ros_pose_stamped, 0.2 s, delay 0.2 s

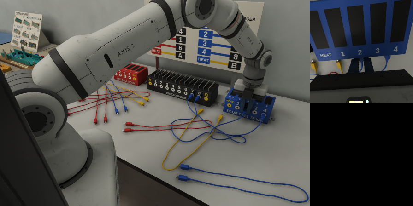R 284 -651 810, 0 0 -100, -72 -70 0, 12. Base. Camera -309 -173 1316, 82 -15 -56, -21 -98 -4
pose: {position: {x: 0.2842, y: -0.6511, z: 0.8105}, orientation: {x: 0.921, y: -0.389, z: -0.001, w: 0.000}}
gripper: {position: 0.0119}
base: {forward: 0.0000, left: 0.0000, turn_left: 0.000}

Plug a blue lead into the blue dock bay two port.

pose: {position: {x: 0.2836, y: -0.6493, z: 0.8113}, orientation: {x: 0.921, y: -0.389, z: -0.002, w: 0.000}}
gripper: {position: 0.0259}
base: {forward: -0.0002, left: 0.0000, turn_left: 0.000}
